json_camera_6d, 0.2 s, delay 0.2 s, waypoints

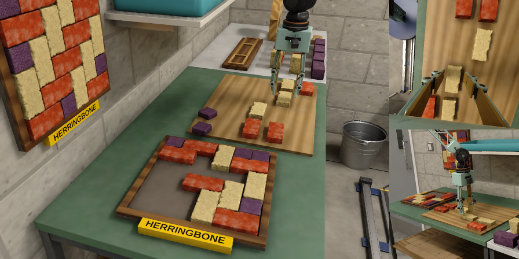R 354 -157 1316, -1 86 51, -95 -17 27, 66. Base. Camera 622, 1 -85 -52
{"arm": {"position": [0.354, -0.157, 1.316], "rotation": [-0.318, 0.481, -0.817, -0.948, -0.172, 0.267], "gripper": 0.066}, "base": [0.000, 0.000, 0.000]}

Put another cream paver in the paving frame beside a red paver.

{"arm": {"position": [0.354, -0.155, 1.317], "rotation": [-0.317, 0.489, -0.812, -0.948, -0.171, 0.267], "gripper": 0.066}, "base": [0.000, 0.000, 0.000]}
